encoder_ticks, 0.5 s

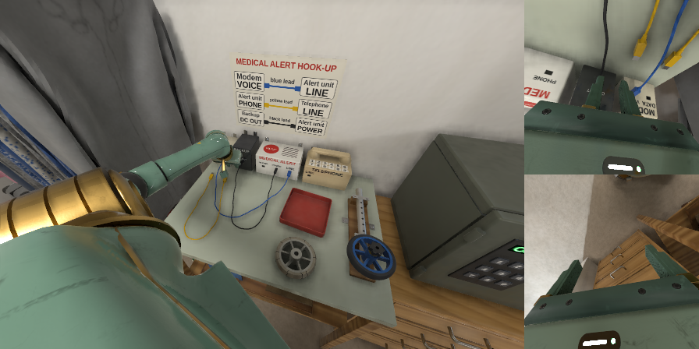R joints 13 41 -27 102 75 -108 63, 374 -319 775, 0 0 -100, 0 100 0, 110. L joints 4 56 3 87 60 -75 57, 453 608 882, 42 30 -86, -58 81 0, 27. Torso joints 369. Base. Head 47 43. Camera 112 60 1411, 50 53 -68, 73 -69 0
2194,2517,1745,3210,2897,818,2759,110,2098,2690,2081,3043,2732,1190,2699,27,369,0,0,2048,2577,2537

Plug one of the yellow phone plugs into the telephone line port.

2195,2517,1745,3210,2896,817,2760,110,1968,2669,2144,3072,2670,1238,2769,30,369,0,0,2048,2577,2537
